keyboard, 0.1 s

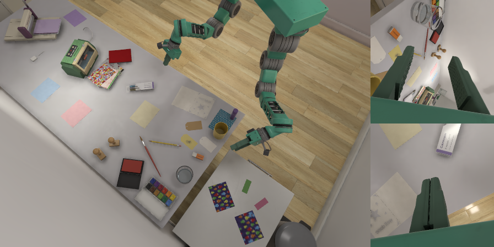R -124 1039 796, -41 87 -29, -59 0 81, 0. L 230 1004 280, -82 49 -29, -46 -87 -17, 55. Base. Camera 2072, 0 93 38, 100 0 0

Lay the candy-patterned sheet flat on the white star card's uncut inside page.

B 14 -31 1.0
